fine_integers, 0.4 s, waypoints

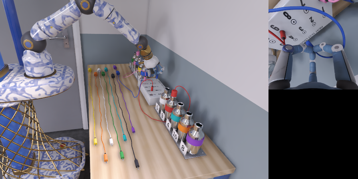R 739 -43 146, 55 17 -82, 73 39 57, 2, tips 0 -8 130, 9 3 132, -9 3 132. Base. Camera 320 -973 559, 25 85 -47, 97 -25 6
73926,-4311,14614,14161,22684,6399,188,0,-848,12994,879,277,13205,-869,279,13202,0,0,0

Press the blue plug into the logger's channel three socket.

75173,-4179,11405,14792,21565,7629,0,0,-714,12905,118,132,12770,-69,71,12694,-58,94,3
